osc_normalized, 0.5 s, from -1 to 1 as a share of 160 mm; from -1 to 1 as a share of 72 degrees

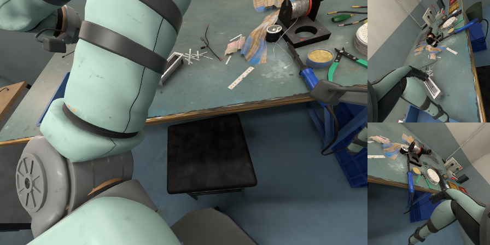R 470 3 127, -1 0 -100, 100 0 -1, 81, tips 13 -10 103, 18 89 104, 3 90 105. L 327 458 180, -2 0 -100, -100 0 2, 81, tips 13 10 103, 18 -89 104, 3 -89 105. Camera 237 62 393, 20 54 -82, 69 -68 -27

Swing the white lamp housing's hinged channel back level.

[-0.017, 0.000, -0.059, -0.004, -0.005, 0.000, -1.00, 0.000, 0.000, 0.000, 0.000, 0.000, 0.000, 0.000, 0.000, 0.000, -0.015, -0.003, -0.063, 0.004, -0.014, 0.001, -1.00, 0.000, 0.000, 0.000, 0.000, 0.000, 0.000, 0.000, 0.000, 0.000]
